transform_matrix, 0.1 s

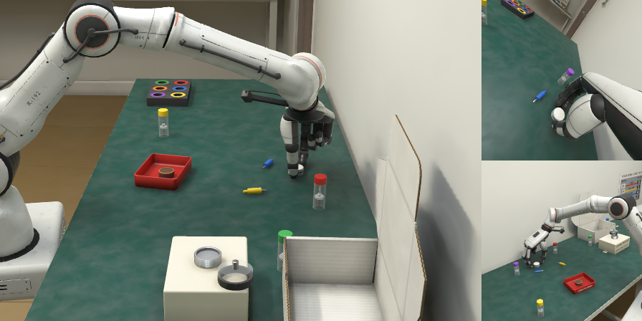R 725 113 823, 1 4 -100, 40 92 4, 38, tips 21 36 177, 34 96 178, 9 96 178, -14 57 94, -30 55 84. Camera 338 -1325 1472, 16 90 -40, 99 -17 1
matrix: -0.918 0.397 0.014 0.725 0.397 0.917 0.039 0.113 0.002 0.041 -0.999 0.823; gripper: 0.038; thumb: 0.021 0.036 0.177; index: 0.034 0.096 0.178; middle: 0.009 0.096 0.178; ring: -0.014 0.057 0.094; little: -0.030 0.055 0.084

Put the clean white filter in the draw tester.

gripper: 0.029; thumb: 0.021 0.040 0.177; index: 0.034 0.090 0.178; middle: 0.009 0.091 0.178; ring: -0.014 0.058 0.094
